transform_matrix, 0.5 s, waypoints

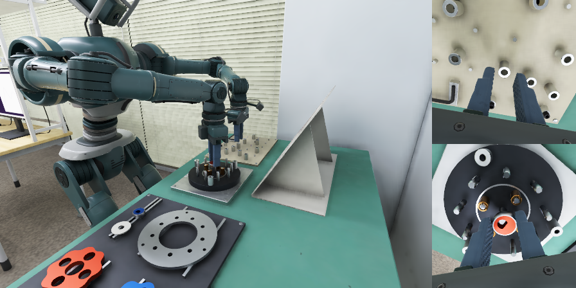R 465 -3 66, -2 0 -100, 74 -68 -1, 29. L 433 272 48, 0 0 -100, 0 -100 0, 25. Base. Camera 780 -574 363, -44 82 -35, 89 46 -3
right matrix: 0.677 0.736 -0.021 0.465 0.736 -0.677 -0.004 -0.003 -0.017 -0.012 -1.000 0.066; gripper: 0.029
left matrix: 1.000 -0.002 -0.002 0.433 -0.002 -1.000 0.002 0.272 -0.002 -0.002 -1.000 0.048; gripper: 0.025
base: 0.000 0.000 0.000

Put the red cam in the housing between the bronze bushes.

right matrix: 0.677 0.736 -0.020 0.465 0.736 -0.677 -0.004 -0.003 -0.017 -0.012 -1.000 0.054; gripper: 0.020
